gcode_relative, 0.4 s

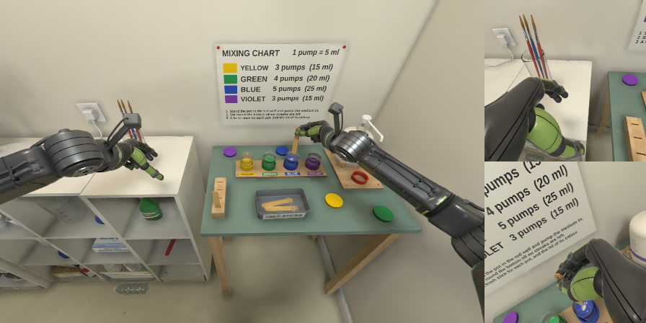R 683 -201 180, 52 69 -50, 80 -61 -1, 0, tips 15 41 124, 23 53 125, 6 53 125, -10 43 55, -22 42 50. L 499 246 194, 23 -40 -89, -86 -51 0, 80, tips 15 1 124, 24 -94 125, 6 -94 125, -10 -40 66, -21 -39 60. Base. Head 0 43. Camera 106 1 577, 73 0 -68, 0 -100 0

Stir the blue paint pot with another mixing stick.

T1 G91 G1 X-1.1 Y-0.7 Z-0.3 A0.2 B-1.0 C-0.3 S0.0
T2 G91 G1 X0.0 Y0.0 Z0.0 A0.0 B0.0 C0.0 S79.7
